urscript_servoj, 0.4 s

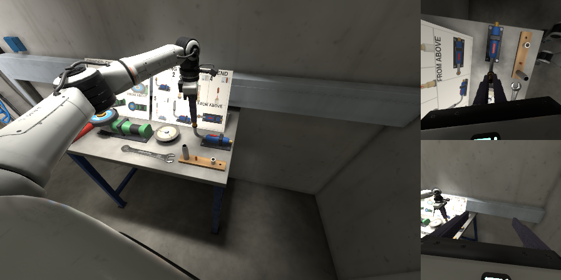R joints 24 85 33 141 -88 67 42, 405 -245 468, 88 37 -29, 37 -93 -9, 128. L joints 90 36 -82 56 -95 97 -43, 599 323 139, 0 0 -100, -89 -45 0, 12. Torso joints 387. Base. Head 25 43. Camera 145 35 511, 66 31 -69, 42 -91 0
servoj([0.4203, 1.4890, 0.5679, 2.4546, -1.5387, 1.1669, 0.7404]) # right
rq_move(0) # right
servoj([1.5696, 0.6283, -1.4281, 0.9845, -1.6499, 1.6879, -0.7562]) # left
rq_move(231) # left
set_torso([0.387])
set_base([0.000, 0.000, 0.0000])
set_head([0.4342, 0.7576])

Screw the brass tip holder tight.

servoj([0.4213, 1.4859, 0.5699, 2.4554, -1.5381, 1.1704, 0.7398]) # right
servoj([1.5801, 0.6284, -1.4381, 0.9845, -1.6406, 1.6904, -1.7209]) # left
rq_move(254) # left
set_base([0.000, 0.000, 0.0004])
set_head([0.4330, 0.7574])
